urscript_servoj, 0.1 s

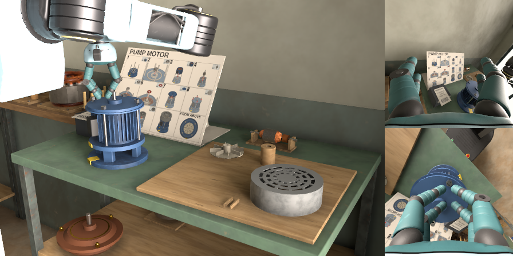R joints 76 19 -80 113 -100 100 143, 350 5 209, 0 0 -100, -64 77 0, 8, tips 18 -12 131, 19 12 131, -19 12 131, -19 -12 131. L joints -1 22 55 127 -81 85 -108, 412 367 404, 80 -60 -7, -55 -77 31, 112, tips 19 66 131, 19 -66 131, -19 -66 131, -19 66 131. Torso joints 772. Base. Camera -441 -784 472, 80 51 -32, 54 -84 -1
servoj([1.3318, 0.3252, -1.3929, 1.9727, -1.7451, 1.7488, 2.4896]) # right
rq_move(237) # right
set_thumb([0.018, -0.012, 0.131]) # right
set_index([0.019, 0.012, 0.131]) # right
set_middle([-0.019, 0.012, 0.131]) # right
set_ring([-0.019, -0.012, 0.131]) # right
servoj([-0.0187, 0.3819, 0.9642, 2.2192, -1.4198, 1.4818, -1.8831]) # left
rq_move(0) # left
set_thumb([0.019, 0.066, 0.131]) # left
set_index([0.019, -0.066, 0.131]) # left
set_middle([-0.019, -0.066, 0.131]) # left
set_ring([-0.019, 0.066, 0.131]) # left
set_torso([0.772])
set_base([0.000, 0.000, 0.0000])

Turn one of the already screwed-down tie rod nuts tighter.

servoj([1.3932, 0.3087, -1.4077, 1.9698, -1.6877, 1.7358, 2.0969]) # right
rq_move(236) # right
servoj([-0.0183, 0.3829, 0.9642, 2.2191, -1.4197, 1.4819, -1.8821]) # left
set_base([0.000, 0.000, 0.0001])
